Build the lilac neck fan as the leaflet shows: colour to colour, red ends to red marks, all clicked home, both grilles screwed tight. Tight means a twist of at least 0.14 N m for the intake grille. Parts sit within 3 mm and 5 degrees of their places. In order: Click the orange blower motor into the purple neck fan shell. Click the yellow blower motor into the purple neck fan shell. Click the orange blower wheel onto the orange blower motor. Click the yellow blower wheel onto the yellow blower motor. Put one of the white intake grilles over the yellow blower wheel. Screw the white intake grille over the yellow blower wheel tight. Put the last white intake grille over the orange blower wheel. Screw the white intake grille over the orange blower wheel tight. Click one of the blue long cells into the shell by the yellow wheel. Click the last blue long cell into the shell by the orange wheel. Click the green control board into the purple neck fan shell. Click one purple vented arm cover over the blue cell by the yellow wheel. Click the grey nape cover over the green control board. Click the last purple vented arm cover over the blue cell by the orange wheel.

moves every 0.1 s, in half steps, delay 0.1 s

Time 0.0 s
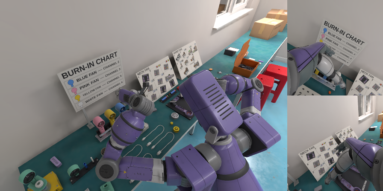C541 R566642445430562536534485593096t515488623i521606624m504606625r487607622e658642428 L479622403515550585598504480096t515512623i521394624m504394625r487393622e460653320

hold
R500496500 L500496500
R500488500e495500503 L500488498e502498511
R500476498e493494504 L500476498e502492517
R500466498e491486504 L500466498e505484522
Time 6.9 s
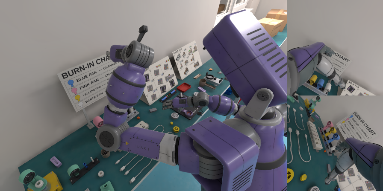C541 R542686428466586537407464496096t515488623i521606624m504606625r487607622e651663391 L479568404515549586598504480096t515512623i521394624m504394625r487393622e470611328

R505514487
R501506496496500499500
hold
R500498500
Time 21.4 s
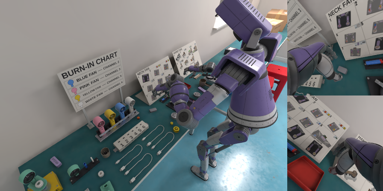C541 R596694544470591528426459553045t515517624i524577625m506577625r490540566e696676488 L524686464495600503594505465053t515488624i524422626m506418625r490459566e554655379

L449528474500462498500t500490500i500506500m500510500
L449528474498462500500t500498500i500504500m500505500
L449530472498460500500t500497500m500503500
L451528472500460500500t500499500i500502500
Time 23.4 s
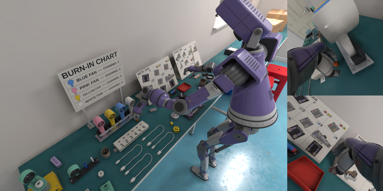C541 R596694544470591528426459553045t515517624i524577625m506577625r490540566e696675488 L481716442500600500571500570030t515476624i524431625m506431625r490460566e553658406

hold
L494500480
L490502463
L491510467
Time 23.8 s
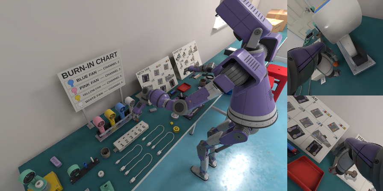C541 R596694544470591528426459553045t515517624i524577625m506577625r490540566e696675488 L480716439500600500572500570031t515476624i524431625m507430625r490460566e553658406

L497520487
L500522500
L501520504
L503518505m500499502
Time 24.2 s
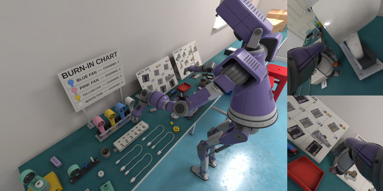C541 R597694544470591528426459553045t515517624i524577625m506577625r490540566e696675488 L479717436499600500571501570030t515476624i524431625m507431624r490460566e553658403

Lm500498503
hold
Lm500497504
hold
L505508503m500496505
L505502503
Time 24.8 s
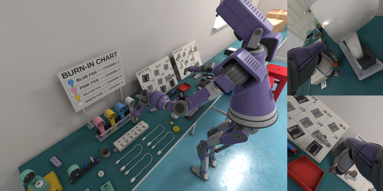C541 R597694544470591528426459553045t515517624i524577625m506577625r490540566e696675488 L479718436499600499571502570030t515476624i524431625m506432623r490460566e553658404

L504496501m501496504e496498491
L502492500e494496490
L502494500
L500496500m500499500
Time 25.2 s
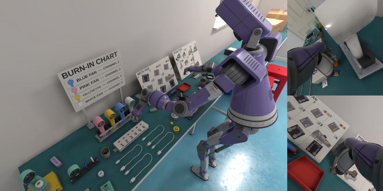C541 R597694544470591528426459553045t515517624i524577625m506577625r490540566e696676488 L480716437500600499572501570031t515476624i524431625m506429627r490460566e552658402

Lm500502498
Lm500503497
hold
hold
hold
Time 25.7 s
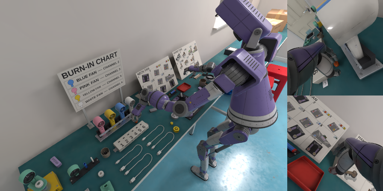C541 R596694544470591528426459553045t515517624i524577625m506577625r490540566e696675488 L480716437500600500572500570030t515476624i524431625m507430625r490460566e552658402

hold
L492500484
L486502470
L488510473
L496520489
L500522498
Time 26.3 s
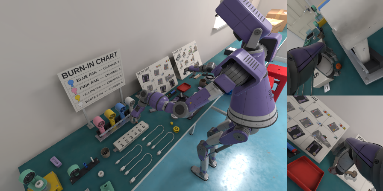C541 R596694544470591528426459553045t515517624i524577625m506577625r490540566e696675488 L478716433500600500572500570030t515476624i524431625m507430625r490460566e552658400

L500516502
L500508502
hold
hold
